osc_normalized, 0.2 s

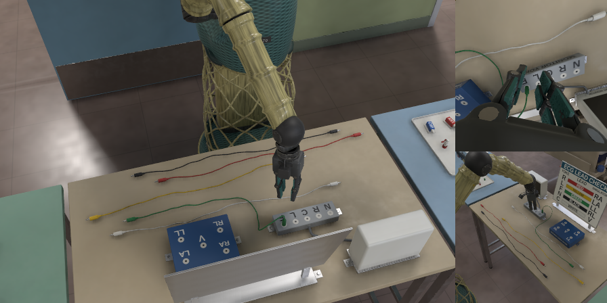R 853 -97 112, 16 2 -99, 54 83 11, 28. Camera 1608 -418 1275, -63 12 -77, 21 98 -3

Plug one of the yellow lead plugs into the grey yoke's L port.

[-0.158, 0.071, 0.070, 0.231, 0.169, -0.135, 0.49]
